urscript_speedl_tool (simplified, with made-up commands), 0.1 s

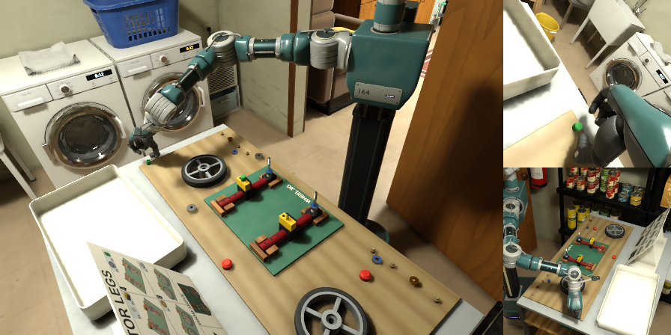R -392 661 880, 1 100 0, -92 1 39, 22, tips 17 21 106, 17 72 108, 7 44 74, -10 40 66, -21 39 60. Base. Camera 703, -3 64 77, 100 5 0

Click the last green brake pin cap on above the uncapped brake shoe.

speedl(in_tool([-0.004, 0.000, 0.011, 0.00, 0.07, 0.02]), a=5)
rq_move(198)
set_thumb([0.000, 0.000, 0.000])
set_index([0.000, 0.000, 0.000])
set_middle([0.000, 0.000, 0.000])
set_ring([0.000, 0.000, 0.000])
set_little([0.000, 0.000, 0.000])
set_base([0.000, 0.000, 0.00])
